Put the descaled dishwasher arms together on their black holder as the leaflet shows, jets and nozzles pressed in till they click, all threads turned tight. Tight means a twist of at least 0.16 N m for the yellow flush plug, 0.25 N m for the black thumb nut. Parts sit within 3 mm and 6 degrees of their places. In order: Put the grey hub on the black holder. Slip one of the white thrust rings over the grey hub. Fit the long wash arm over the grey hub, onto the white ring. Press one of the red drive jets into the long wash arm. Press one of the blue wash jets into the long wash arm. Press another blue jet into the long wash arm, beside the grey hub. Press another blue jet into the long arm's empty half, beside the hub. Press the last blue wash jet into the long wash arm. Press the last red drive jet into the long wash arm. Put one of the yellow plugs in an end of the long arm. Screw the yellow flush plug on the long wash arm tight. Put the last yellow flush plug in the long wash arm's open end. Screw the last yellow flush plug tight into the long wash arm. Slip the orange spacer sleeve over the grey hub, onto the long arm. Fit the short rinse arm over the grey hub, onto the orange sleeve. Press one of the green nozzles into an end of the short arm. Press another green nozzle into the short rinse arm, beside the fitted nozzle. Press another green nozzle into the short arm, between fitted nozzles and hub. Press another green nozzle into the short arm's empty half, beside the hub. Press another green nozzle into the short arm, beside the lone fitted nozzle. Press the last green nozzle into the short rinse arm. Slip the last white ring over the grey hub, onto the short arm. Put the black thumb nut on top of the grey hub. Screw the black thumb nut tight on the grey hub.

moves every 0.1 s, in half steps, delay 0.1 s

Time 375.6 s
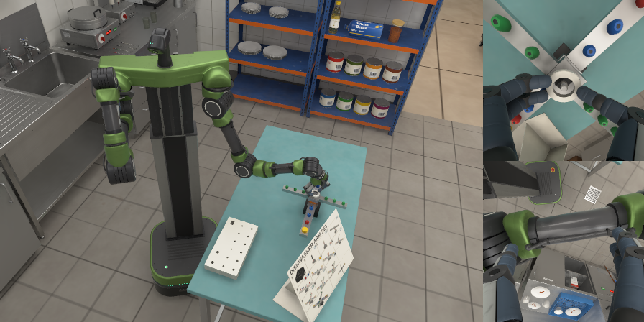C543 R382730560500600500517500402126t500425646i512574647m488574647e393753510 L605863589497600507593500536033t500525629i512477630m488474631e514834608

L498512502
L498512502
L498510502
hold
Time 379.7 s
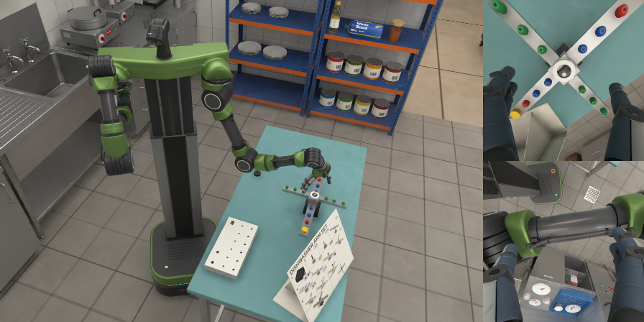C543 R382717560500600500517500402126t500425646i512574647m488574647e393742510 L605847589497600507593500536126t500575645i512427647m488426646e515824607

R496444502e500448500 L498442502e502442498
R496444502e500448500 L496442502e500444500
R496446502e500450500 L496444502e500444500
R496446502e500450500 L496444502e500444498
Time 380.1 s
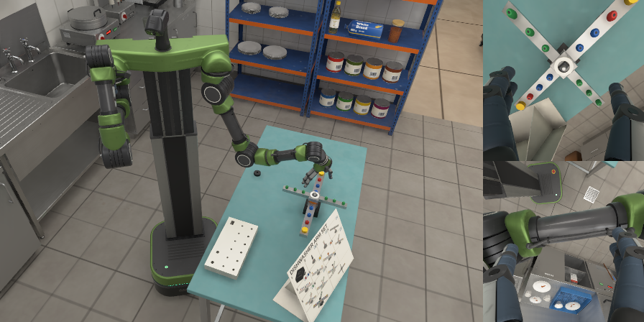C543 R382708560500600500517501402126t500425646i512574647m488574647e393732510 L605837589497600507593500536126t500575645i512427647m488426646e515815607

R496444502e500448500 L498442500e502444498
R496444502e500448500 L498442500e502444498
R496448502e500450500 L498446500e500444498
R496458502e500462502 L498456502e496446500
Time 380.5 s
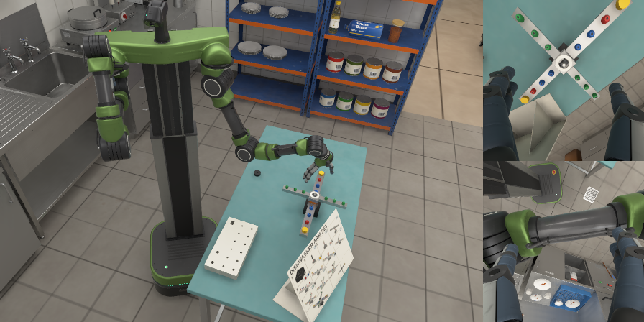C543 R382699560500600500517501402126t500425646i512574647m488574647e393724510 L605829588497600507593500536126t500575645i512427647m488426646e515806607

R496474502 L496472502e496462500
hold
L496494502
hold
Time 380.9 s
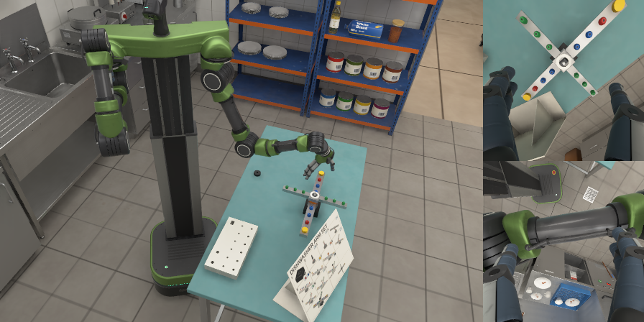C543 R382695560500600500517500402126t500425646i512574647m488574647e393718510 L605825589497600507593500535126t500575645i512427647m488426646e514799607

hold
L483506516500490498500t500494500i500506500m500506500
R496498504 L467520531500476498500t500488500i500512500m500512500
L439540556500456496500t500488500i500512500m500512500
L418554573499438494500t500489500i500511500m500511500
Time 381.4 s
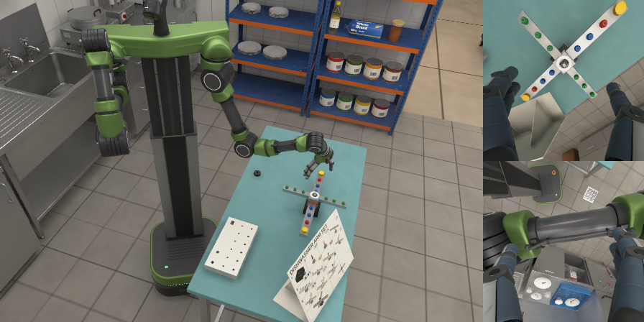C543 R382695560500600501517501402126t500425646i512574647m488574647e393718510 L603826590497600507592500540118t500569646i512433647m488433647e513800608

L401566589499426494500t500489500i500511500m500511500
L394572596499420494500t500489500i500511500m500512500
L392574598500418496500t500489500i500511500m500511500
L392574598500418496500t500489500i500511500m500512500
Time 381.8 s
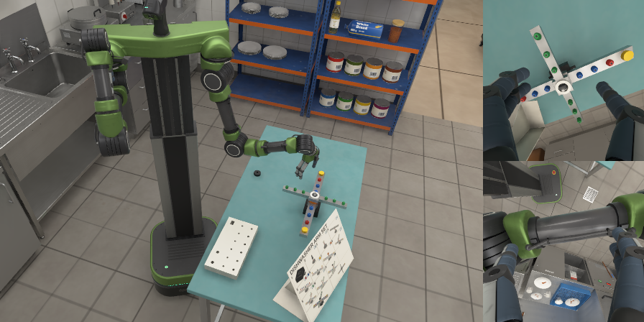C543 R382695560500600500517500402126t500425646i512574647m488574647e393718510 L590835603498600505571498570090t500554646i512448647m488448647e499805614

L392574600500418496500t500489500i500511500m500512500
L392576598500420496500t500489500i500512500m500511500
L392576598500418496500t500498500i500502500m500502500
L390576598500418496500t500494499i500505499m500505499
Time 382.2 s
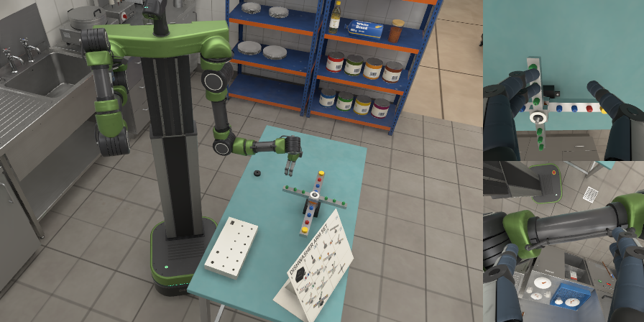C543 R382695560500600500517501402126t500425646i512574647m488574647e393718510 L573848618499600503533498594063t500541646i512461647m488461647e485807619

L390574600500418498500t500499500i500501500m500501500
L390574598500418498500t500496500i500504500m500503500
L392574598500418498500i500502500
L394576596498420498500t500496500i500502500m500503500
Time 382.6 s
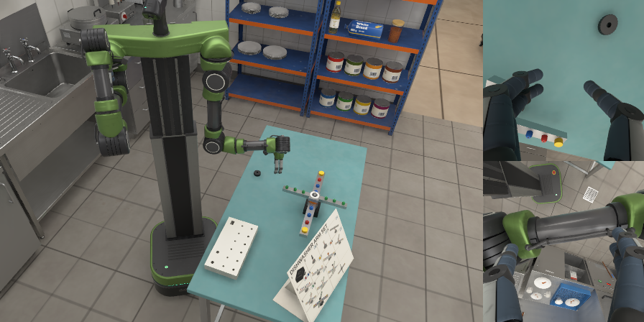C543 R382695560500600500517501402126t500425646i512574647m488574647e393718510 L555860634500600502488498599056t500537646i512464647m488464646e472807621

L398578591498424500500t500499500m500501500
L407576582498430500500
L431566562500448500500
L455552540500466500500
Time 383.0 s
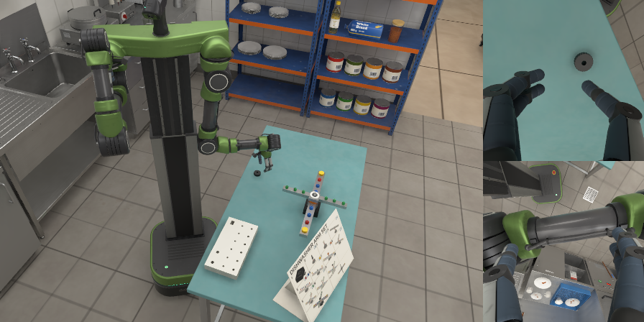C543 R382695560500600500517501402126t500425646i512574647m488574647e393718510 L539873649500600500447500585052t500535646i512466647m488466647e465806618

L478532522
hold
hold
hold
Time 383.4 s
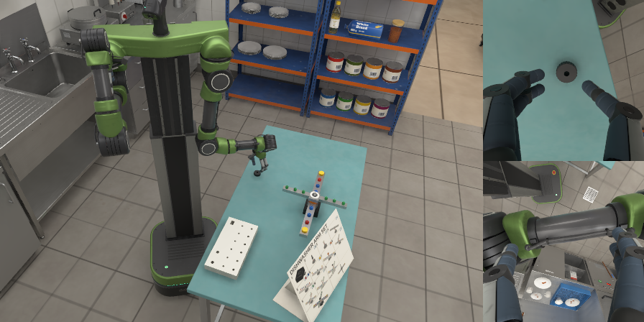C543 R382695560500600500517501402126t500425646i512574647m488574647e393718510 L534879653500600500435500576052t500535646i512466647m488466647e464806616

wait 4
L500500502
hold
hold
L499516506
L497534510
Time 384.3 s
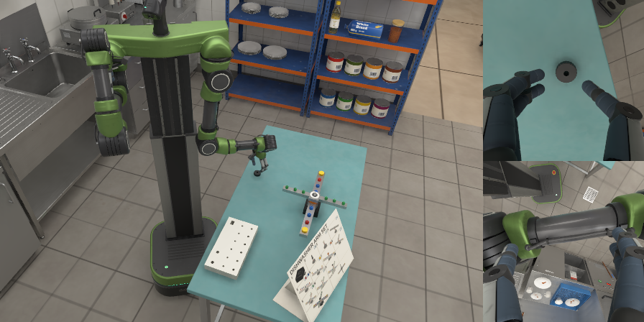C543 R382695560500600500517500402126t500425646i512574647m488574647e393718510 L534880654500600500435500576052t500535646i512466647m488466647e464806617

L497554512
L497564512
L497558508
L498544504t500495500i500504500m500504500
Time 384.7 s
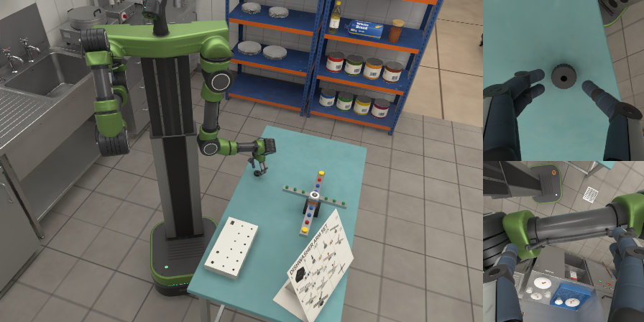C543 R382695560500600500517500402126t500425646i512574647m488574647e393718510 L534888655500600500435500576052t500535646i512466647m488466647e466806617

L498524502i500505500m500505500
Lt500495500i500505500m500505500
Lt500494500i500505500m500505500
L498500502t500494500i500505500m500505500
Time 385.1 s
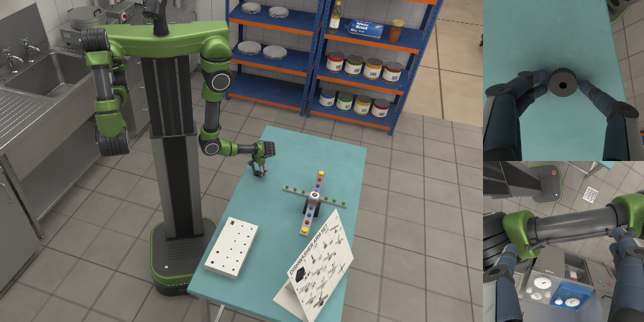C543 R382695560500600500517500402126t500425646i512574647m488574647e393718510 L534892655500600500435500576042t500530646i512471647m488471647e468806617

Lt500494500i500505500m500505500
Lt500494500i500505500m500505500
Lt500499500i500501500m500502500
Lt500492497i500506498m500506498
Lt500483493i500513496m500512496
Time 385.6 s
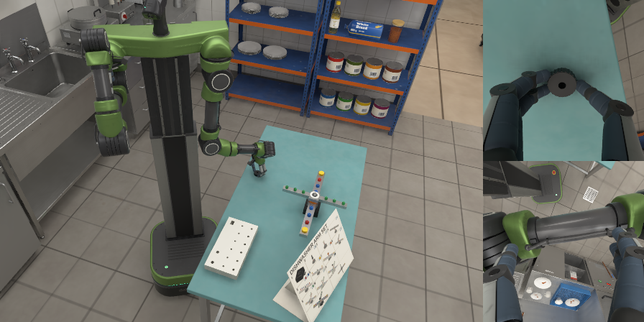C543 R382695560500600500517501402126t500425646i512574647m488574647e393718510 L533892656500600500435500576034t500525646i512474647m488475647e468806617

L500498502t500477490i500518494m500517494
L500490502t500479492
L500478502
L498460500t500481493m500517495
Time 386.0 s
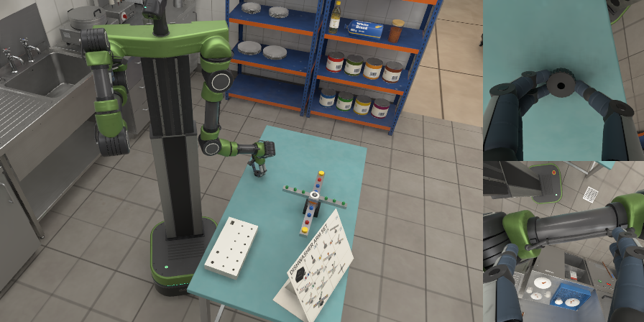C543 R382695560500600500517501402126t500425646i512574647m488574647e393718510 L534892656500600500435500576030t500522644i512475647m488475646e468806617

L498440500
L498406502
L500374502
L500350502
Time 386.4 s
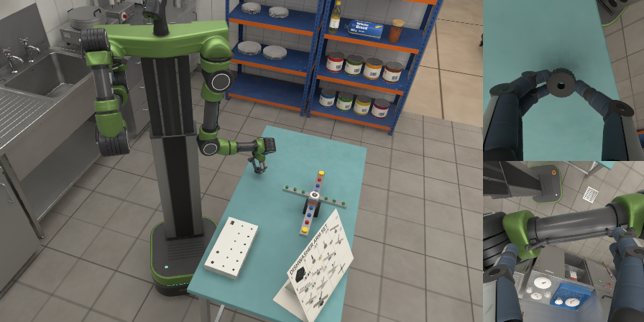C543 R382695560500600500517500402126t500425646i512574647m488574647e393718510 L534883655500600500435500576030t500522644i512475647m488475646e465806617

L504344500500500498500
L523364488499504490500
L550394476500508480500
L585434456501514466500
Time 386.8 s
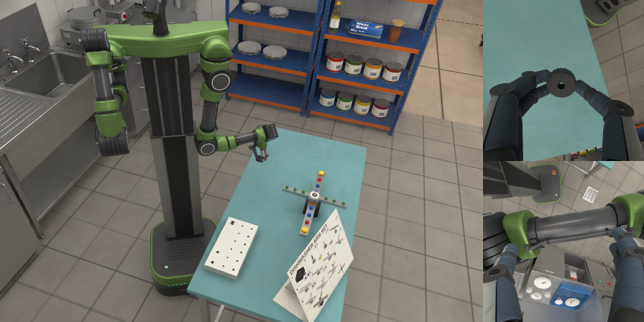C543 R382695560500600500517500402126t500425646i512574647m488574647e393718510 L535860655502600500436501577030t500522644i512475647m488475646e463806616

L616466444504518453500
L633488434505522445500
L642496429507522441500
L644500427507524443500
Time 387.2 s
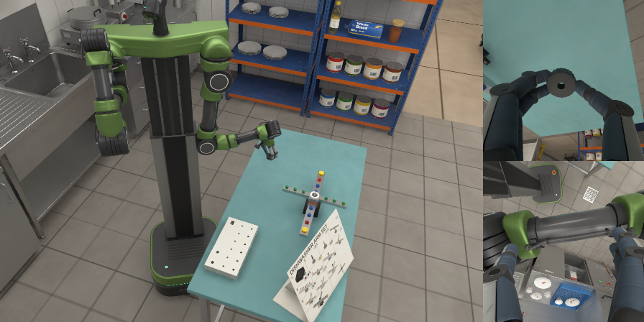C543 R382695560500600500517500402126t500425646i512574647m488574647e393718510 L551852647523597502444512582030t500522644i512475647m488475646e463806618

L642500423507522447500
L631500410509522467500
L619500395509522491500
L610498378510524517500
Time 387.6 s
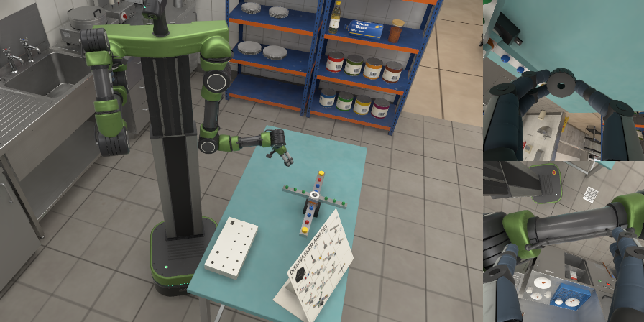C543 R382695560500600500517500402126t500425646i512574647m488574647e393718510 L574852635549587502459521589030t500522644i512475647m488475646e468807621

L601498367507524540500
L594496359507524552500
L590496358505524558500
L586496362503522556500
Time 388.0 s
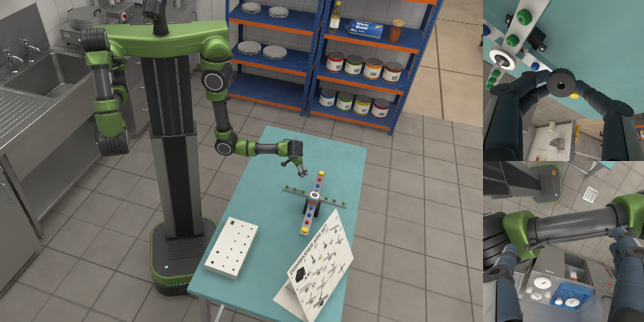C543 R382695560500600500517500402126t500425646i512574647m488574647e393718510 L591852614535594501469511594030t500522644i512475647m488475646e493806617

L577498371503522552500
L558504401499516540500
L534508435498512528500
L515508469
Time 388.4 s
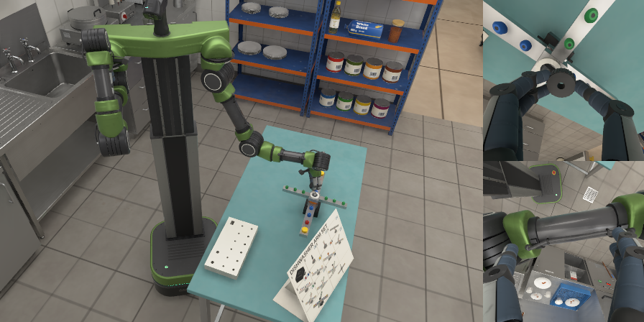C543 R383695560500600500517500402126t500425646i512574647m488574647e393718510 L603853593507600501479501598030t500522644i512475647m488475646e522795605

L505502488i500519494m500518494
hold
hold
hold
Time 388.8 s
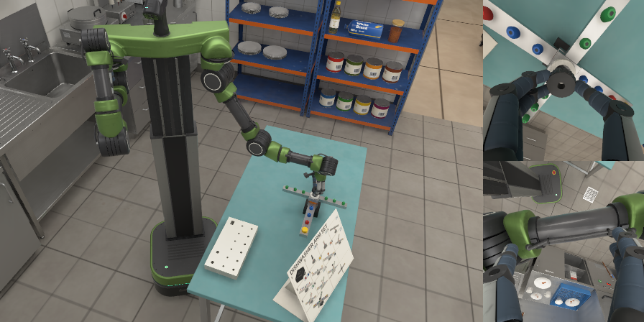C543 R382695560500600500517500402126t500425646i512574647m488574647e393718510 L605854589500600500481500598030t500522644i512475647m488475646e528791602

hold
L498500502
L496504502
L496508504498500498500
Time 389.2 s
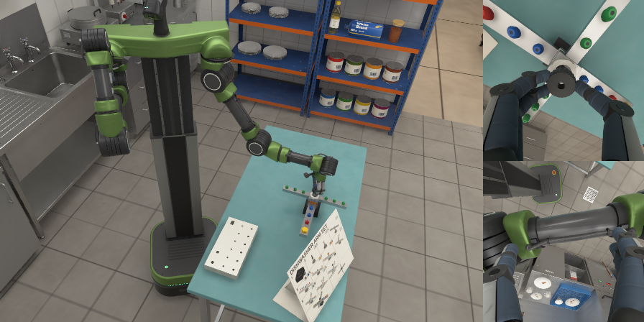C543 R382695560500600500517501402126t500425646i512574647m488574647e393718510 L606854589500600500481500598030t500522644i512475647m488475646e528791602

L496512504
L496514502
L496514502
L498514502
